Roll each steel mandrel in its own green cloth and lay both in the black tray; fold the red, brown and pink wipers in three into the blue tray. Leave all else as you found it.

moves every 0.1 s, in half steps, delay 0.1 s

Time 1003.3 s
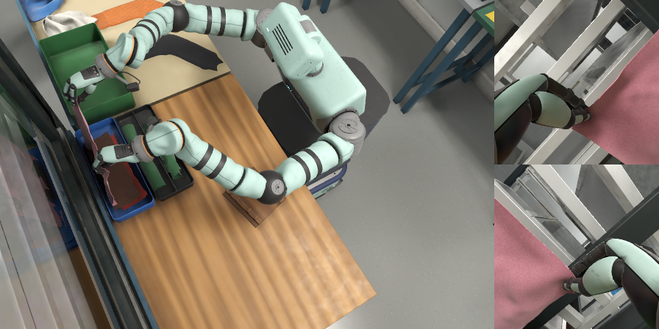C566 R404719389453584473427446459000t513533605i518542605m504542605e463725476 L429718342446582480577558527000t517463604i520456606m504462604e535729338

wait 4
R503496501 L503496501
R503494501 L503492501
R504492502 L505490501
R505492501 L507488503
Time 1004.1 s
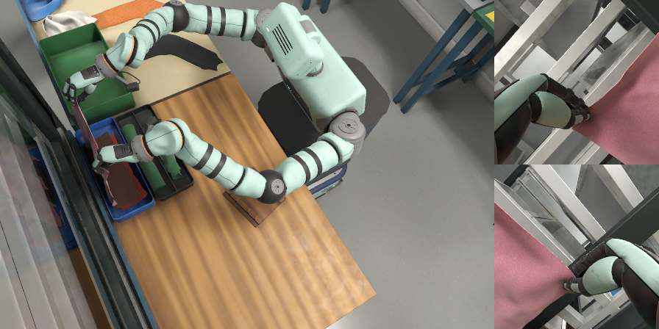C566 R404719389453584473427446459000t513533605i518542605m504542605e463725476 L429718342446582480577557527000t517463604i520456606m504462604e535728338

R505492501 L507488503
R505492501 L507488503
R507494503 L509490504
R507494503 L509494504
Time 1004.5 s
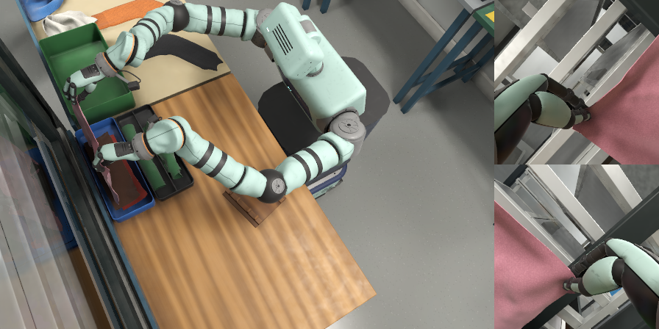C566 R405718389453584473427446459000t513533605i518542605m504542605e463724476 L429716342446582480577558527000t517463604i520456606m504462604e535727338

R507496503 L509496504
R509496504 L510496506
R510496506 L511498507
R510496506 L513498506
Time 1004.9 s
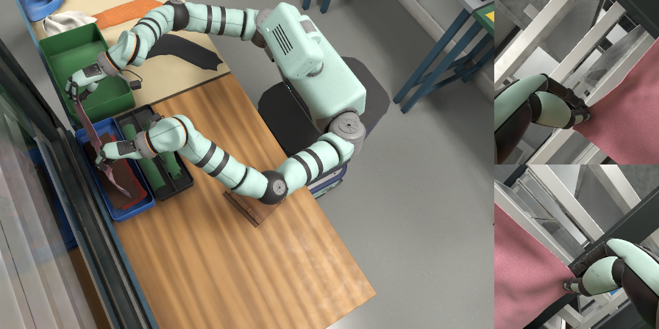C566 R406718390453584473427446459000t513533605i518542605m504542605e463724477 L431715343446582480577558527000t517463604i520456606m504462604e536728338

R508498505 L513496506
R508498505 L512498505
R509498504 L510500506
R509498504 L510500506
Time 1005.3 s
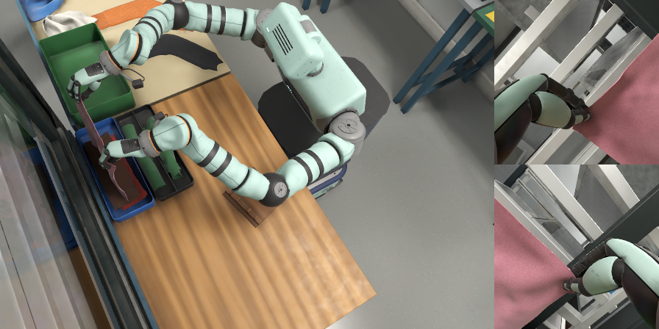C566 R407718391453584473427446459000t513533605i518542605m504542605e463724478 L433716344446582480577558527000t517463604i520456606m504462604e536728336

R509500504 L510498506
L509498504
R507498503 L508498502
L507498503
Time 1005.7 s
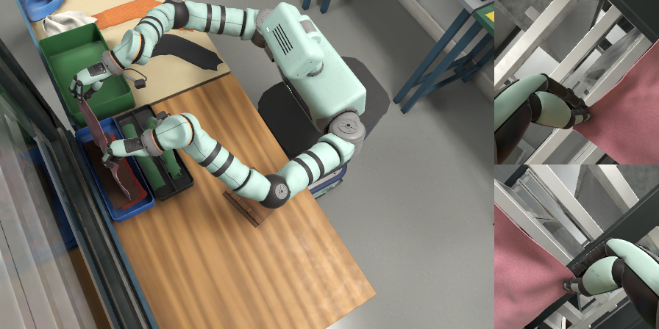C566 R408718391453584473427446459000t513533605i518542605m504542605e463725479 L434716345446582480577558527000t517463604i520456606m504462604e537729335

hold
hold
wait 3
R503494501 L502494499
R502490499 L502490499
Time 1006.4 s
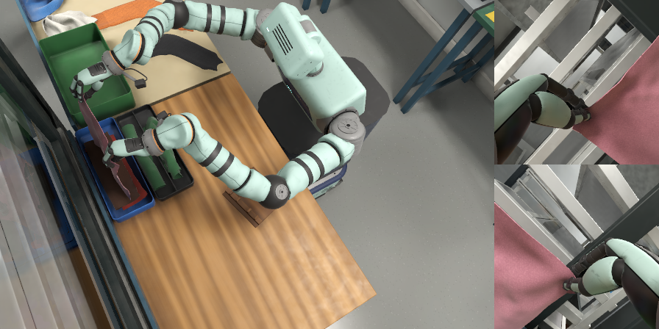C566 R408718392453584473427446459000t513533605i518542605m504542605e463725480 L434716345446582480577558527000t517463604i520456606m504462604e537729335

R500484500 L500486500
R499480498 L498484497
R498478497 L497482495501500502500
R497478495 L495480496
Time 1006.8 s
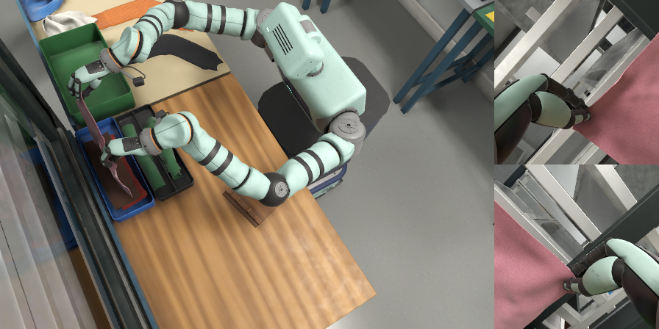C566 R407715391453584473427446459000t513533605i518542605m504542605e463724478 L433714344446582480577557527000t517463604i520456606m504462604e537728336

R495478496 L494480494
R495480499 L492482495499500503500
R496484498 L492486495
R495486496 L491488493
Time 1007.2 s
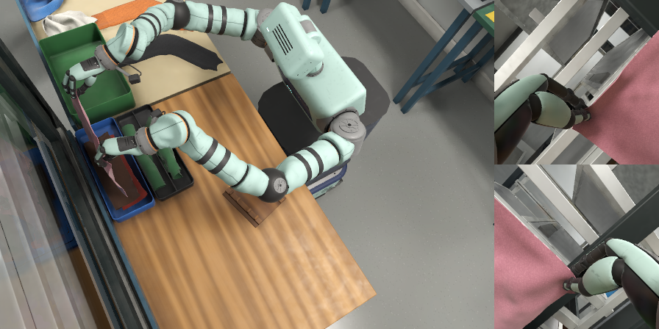C566 R406712390453584473427446459000t513533605i518542605m504542605e464722476 L431711343445581481577558527000t517463604i520456606m504462604e535725338

R494488494 L491490493
R492490495 L491492493499500503500
R492490495 L489492493
R491490493 L488492491
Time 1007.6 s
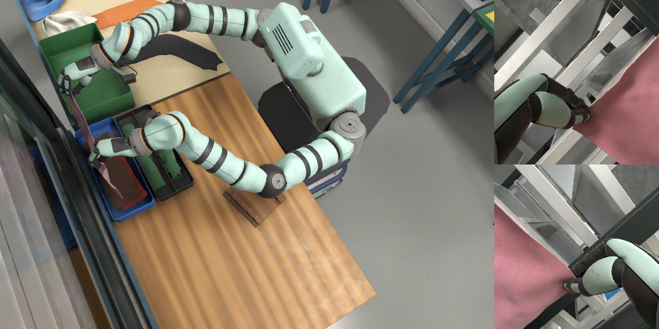C566 R403710389453584473427446459000t513533605i518542605m504542605e464720473 L428709341444581481576559527000t517463604i520456606m504462604e534724341

R490492494 L488492491499500503500
R491492493 L489492493
R491494493 L488494491499500503500
R491494493 L488494491498500504500
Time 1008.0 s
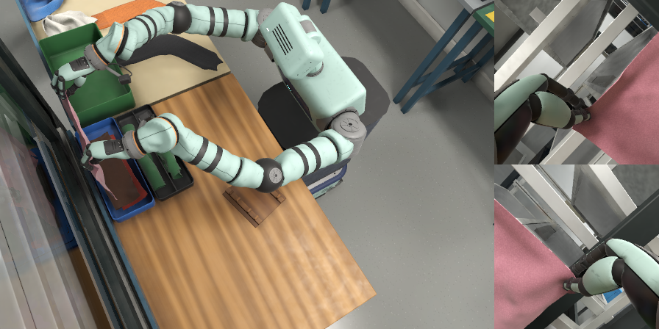C566 R401709387453584473427446458000t513533605i518542605m504542605e465720470 L425708339443580481575560527000t517463604i520456606m504462604e532722344

R491494493 L488496491
R491494493 L486496492499500503500
R490496494 L488496491499500503500
R492496495 L489496493499500503500
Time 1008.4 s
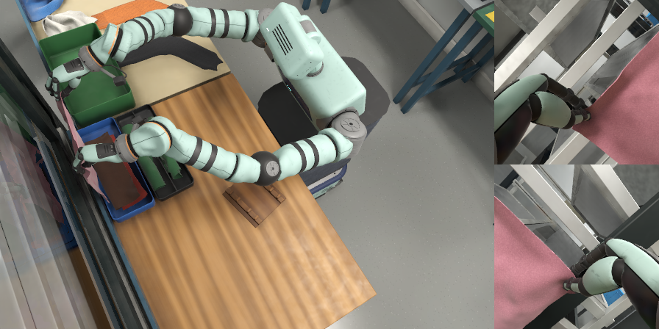C566 R398708386453584473427446459000t513533605i518542605m504542605e466719466 L421708337442579480574561526000t517463604i520456606m504462604e530721348

R492498495 L489498493498500504500
R492498495 L491498493
R493498497 L493498492499500503500
R495496496 L494500494500500504500
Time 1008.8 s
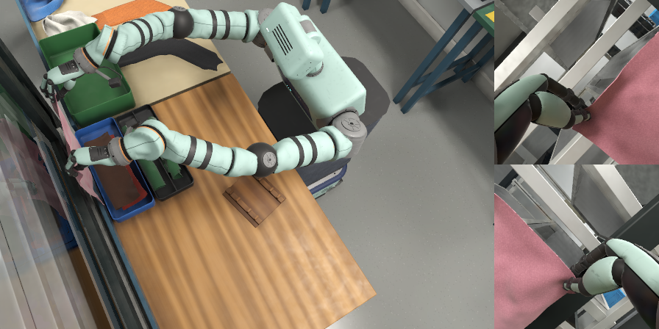C566 R395709384453584473427446459000t513533605i518542605m504542605e467718463 L417708335441578480574563525000t517463604i520456606m504462604e529718353

R498496497 L498498497
R502498499 L502498499498498501500
R503498501 L505498501498498501500
hold
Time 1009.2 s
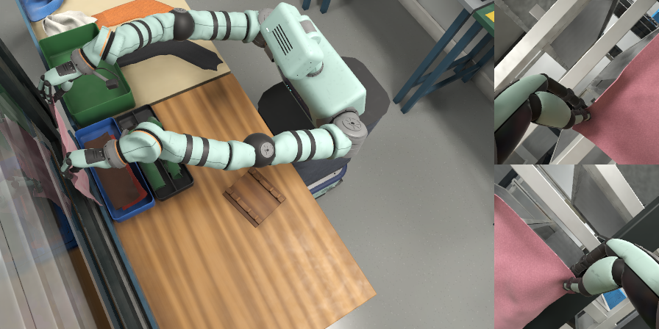C566 R394709383453584473427446459000t513533605i518542605m504542605e468718461 L415708334440577479573564526000t517463604i520456606m504462604e527716359

L510500501
hold
hold
hold
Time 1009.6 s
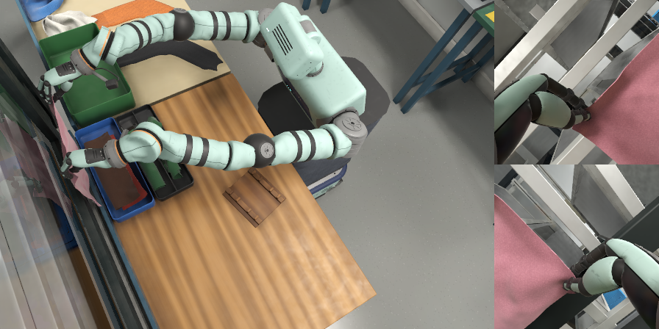C566 R394709383453584473427446459000t513533605i518542605m504542605e468718461 L415708334439577479572564526000t517463604i520456606m504462604e527716358

hold
hold
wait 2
L508500502
R503498501
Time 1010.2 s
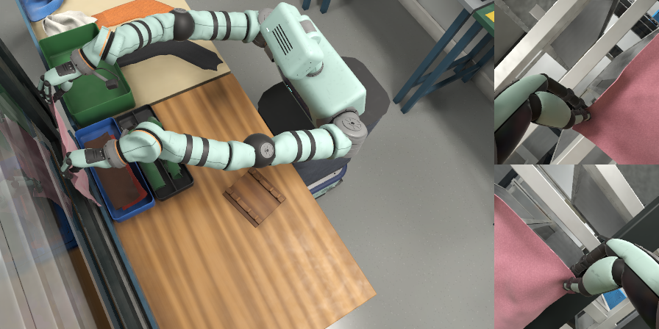C566 R394709383453584473427446459000t513533605i518542605m504542605e468718461 L415708334439577479572564526000t517463604i520456606m504462604e527716358

R500500500 L505502501
R500502500 L505504501
R501504502 L507506500
R503506501 L507508500
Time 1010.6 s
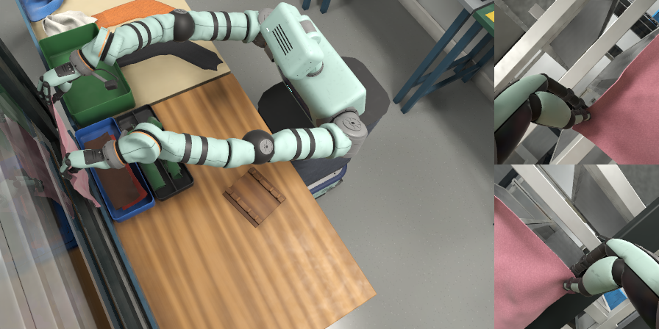C566 R393709383453584473427446459000t513533605i518542605m504542605e468718460 L414709334439577479572564526000t517463604i520456606m504462604e526716361

R503508501 L510510501
R504508502 L511510503
R505508501 L510508501
R505506501 L509506504
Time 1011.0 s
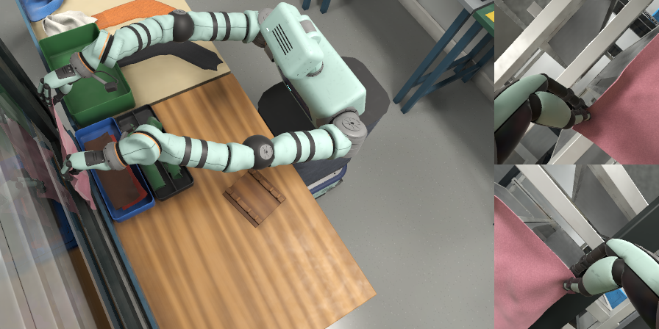C566 R393711383453584473427446459000t513533605i518542605m504542605e467719461 L414711333439577479572564526000t517463604i520456606m504462604e527718357

R505504504 L511506503
R507502503 L511506503
R508502502 L514504503
R508502505 L515502505
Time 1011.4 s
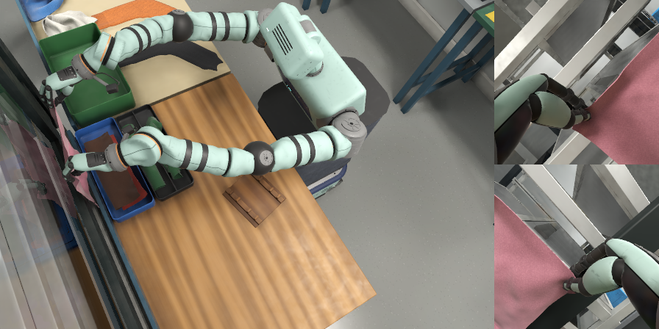C566 R393713383453584473427446459000t513533605i518542605m504542605e467720462 L414713334439577479572564526000t517463604i520456606m504462604e527721355

R508500505 L513500506
R508498505 L510498506
hold
hold
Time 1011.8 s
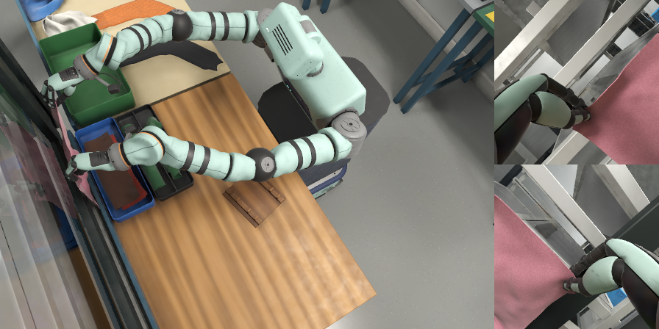C566 R394714384453584473427446459000t513533605i518542605m504542605e466721464 L416713334439577479572564526000t517463604i520456606m504462604e528723351

hold
hold
L508498502
L511498503
hold
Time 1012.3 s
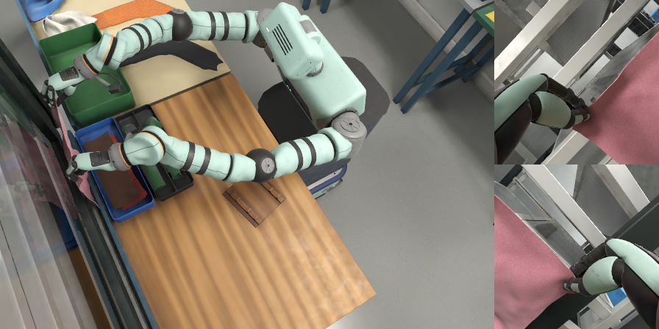C566 R394714384453584473427446459000t513533605i518542605m504542605e466721464 L416713335439577479572564526000t517463604i520456606m504462604e528723351

hold
hold
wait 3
R507496503 L509498504
R509496504 L512498505
